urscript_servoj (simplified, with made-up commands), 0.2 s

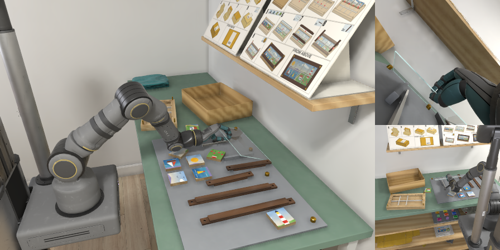R joints 7 46 33 112 16 -70 -30, 615 161 56, 80 1 -60, 60 1 80, 2, tips 14 34 103, 18 48 105, 3 48 104. Torso joints 439. Base. Camera 245 -789 631, 19 87 -45, 97 -23 -3
servoj([0.1217, 0.7982, 0.5844, 1.9513, 0.2868, -1.2226, -0.5239])
rq_move(249)
set_thumb([0.014, 0.034, 0.103])
set_index([0.018, 0.048, 0.105])
set_middle([0.003, 0.048, 0.104])
set_torso([0.439])
set_base([0.000, 0.000, 0.0000])

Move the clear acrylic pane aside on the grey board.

servoj([0.1184, 0.8213, 0.5811, 1.9460, 0.3118, -1.1808, -0.5348])
rq_move(207)
set_thumb([0.014, 0.025, 0.104])
set_index([0.018, 0.056, 0.106])
set_middle([0.003, 0.054, 0.105])
